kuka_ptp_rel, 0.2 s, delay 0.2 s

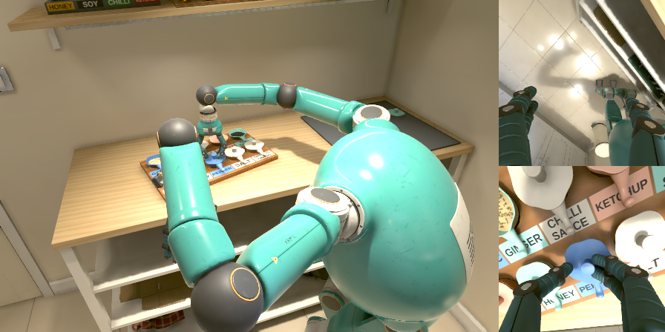R joints 111 44 -66 70 -91 97 11, 612 -101 921, 2 2 -100, -77 -64 -2, 26, tips 0 -22 145, 12 22 147, -12 21 147. L joints 120 115 -62 127 -58 105 -45, 323 359 1056, 1 0 -100, 0 -100 0, 126, tips 0 75 145, 12 -74 147, -12 -74 147. Torso joints 391. Base. Camera -62 750 1578, 43 -71 -56, -87 -49 -4

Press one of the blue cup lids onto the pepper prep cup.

R: PTP_REL {A1 -0.15, A2 4.34, A3 1.04, A4 4.76, A5 1.39, A6 1.63, A7 1.04}
R: GRIP(43.2)
R: SET_index({index_x 0.0, index_y -2.0, index_z -0.6})
L: PTP_REL {A1 0.05, A2 -0.19, A3 0.07, A4 0.03, A5 0.04, A6 0.06, A7 0.25}
